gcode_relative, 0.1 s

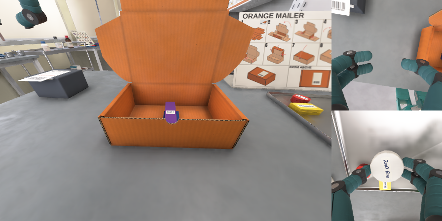R 446 -477 82, 0 -1 -100, -100 8 0, 50, tips 0 -34 145, 12 34 146, -12 32 146. L 416 247 199, 26 3 -97, 1 -100 -3, 45, tips 0 32 130, 12 -30 130, -12 -30 130. Base. Head 0 34. Camera 196 0 189, 83 0 -56, 0 -100 0

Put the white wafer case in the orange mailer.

T1 G91 G1 X-4.3 Y15.9 Z10.6 A0.0 B0.0 C0.0 S35.7
T2 G91 G1 X0.0 Y0.0 Z0.0 A0.0 B0.0 C0.0 S45.1
